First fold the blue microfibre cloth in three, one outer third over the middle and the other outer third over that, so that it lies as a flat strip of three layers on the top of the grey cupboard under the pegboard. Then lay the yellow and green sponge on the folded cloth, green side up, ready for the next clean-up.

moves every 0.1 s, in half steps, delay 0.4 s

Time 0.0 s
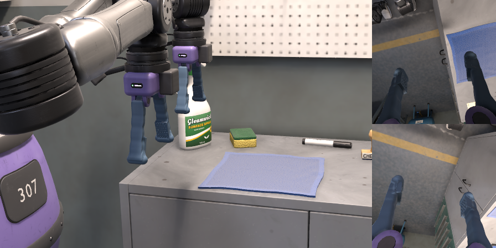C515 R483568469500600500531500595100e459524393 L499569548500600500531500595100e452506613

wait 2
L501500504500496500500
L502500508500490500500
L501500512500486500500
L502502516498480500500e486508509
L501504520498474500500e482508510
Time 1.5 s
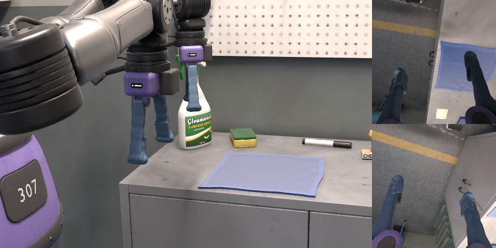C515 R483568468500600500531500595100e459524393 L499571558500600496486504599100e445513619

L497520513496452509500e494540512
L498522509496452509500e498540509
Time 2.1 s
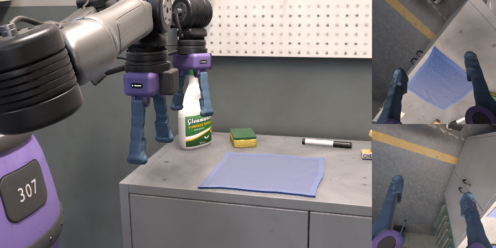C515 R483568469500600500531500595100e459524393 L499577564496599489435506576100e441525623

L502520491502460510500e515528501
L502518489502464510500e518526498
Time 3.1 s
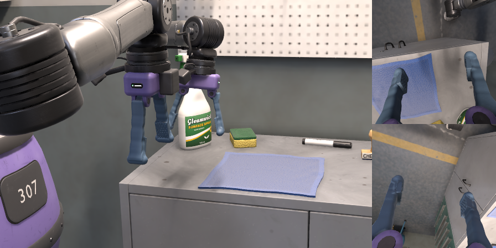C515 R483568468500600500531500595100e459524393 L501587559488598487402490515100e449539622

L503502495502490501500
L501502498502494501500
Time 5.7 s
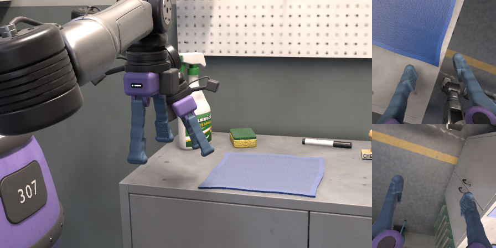C515 R483568469500600500531500595100e459524393 L505598564541591508537492408061e438534625

L501512512510428489500
L498512511508434490500
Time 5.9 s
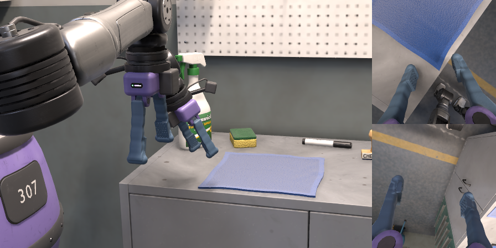C515 R483568469500600500531500595100e459524393 L506600566541589522561492421056e446537623

L497508507505452495500
L499504504503470497500
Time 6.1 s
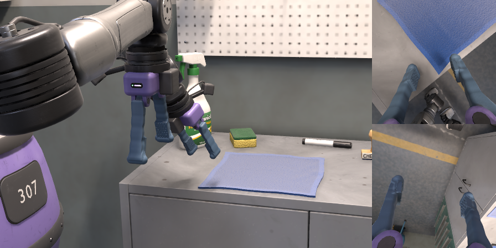C515 R483568469500600500531500595100e459524393 L506601567536586536580491441051e455542620

L499502502501486498500
hold
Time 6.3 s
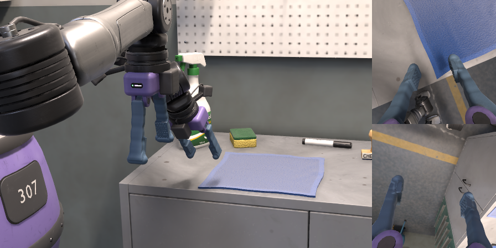C515 R483568468500600500531500595100e459524393 L506602568529583547592489463051e461546617

hold
hold
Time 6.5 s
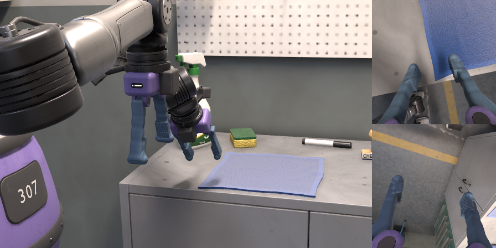C515 R483568468500600500531500595100e459524393 L506603569524583551596488474051e464548615

L500514502500500500494e502494500
L500530502500500500485
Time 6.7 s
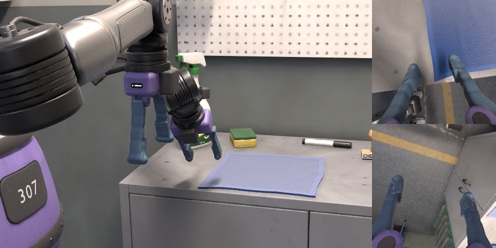C515 R483568468500600500531500595100e459524393 L505603569523582552596488476051e464548615

L500544502
L500554502500500500493
L500548502
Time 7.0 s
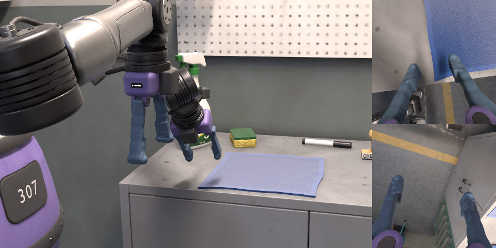C515 R483568468500600500531500595100e459524393 L505603569523582552596488476051e465548615

L500536500
L500524500
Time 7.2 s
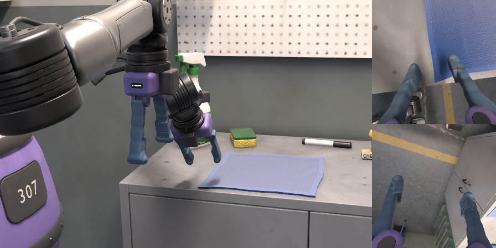C515 R483568468500600500531500595100e459524393 L506607569523582552596488476036e465549614

L500514500
L500506500
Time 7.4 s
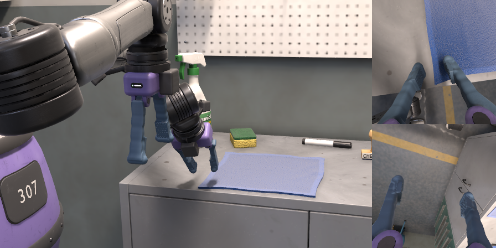C515 R483568469500600500531500595100e459524393 L506614569523582552596488476034e465550614

L500506500
hold
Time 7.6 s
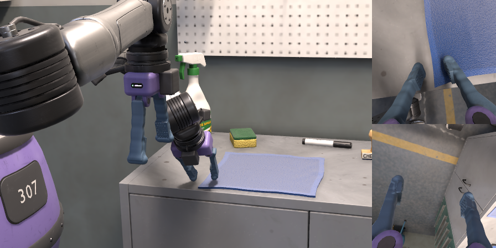C515 R483568468500600500531500595100e459524393 L506617569523582552596488476034e466551613

hold
L506508499500500500489
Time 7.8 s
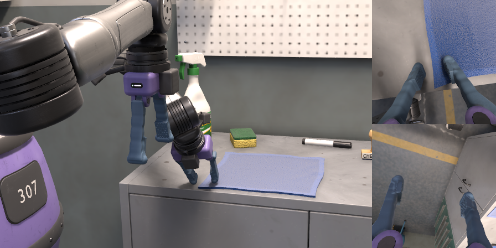C515 R483568468500600500531500595100e459524393 L506618569523582552596488476034e466551613

L512508497500500500477
L516510498
L520512497498500499465
L518508500
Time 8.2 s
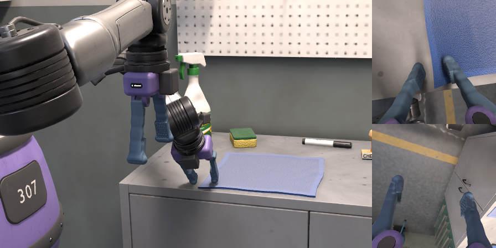C515 R483568468500600500531500595100e459524393 L506618569523582552596488476034e466552613

L512504499
hold
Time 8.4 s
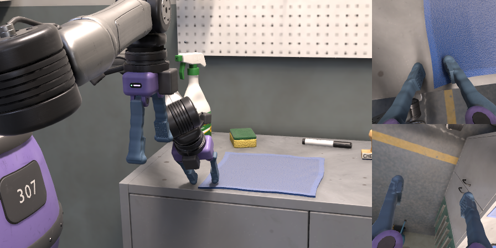C515 R483568468500600500531500595100e459524393 L506618569523582553596489476028e467552613

L504504501
L505500503502498508500
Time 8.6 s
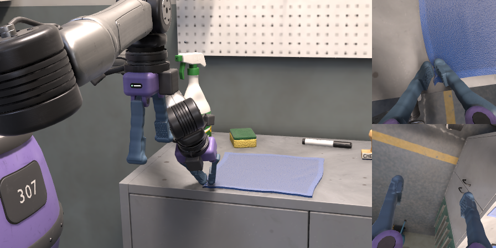C515 R483568468500600500531500595100e459524393 L508619569523582552596489476001e468553612

L507494504506496517500
L512484509511492528500
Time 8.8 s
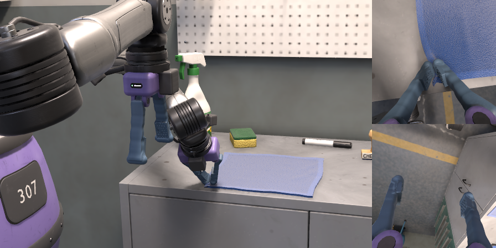C515 R483568468500600500531500595100e459524393 L510619569523582552596488476001e468553612

L517476512515486536500
L522476515516484535500e545498465
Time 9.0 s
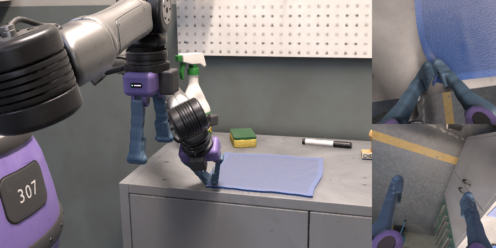C515 R483568468500600500531500595100e459524393 L510619569522582552597489476001e468553611

L529480518516482531500e551474461
L538480522514480525500e554456457
